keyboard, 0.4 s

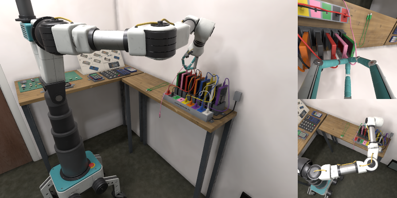R 241 316 1003, -7 83 56, -23 -56 80, 0, tips 0 -4 196, 6 3 200, -2 3 200. Base. Camera 1358, 0 47 88, 100 0 0

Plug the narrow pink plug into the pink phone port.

> f9 s2 z32
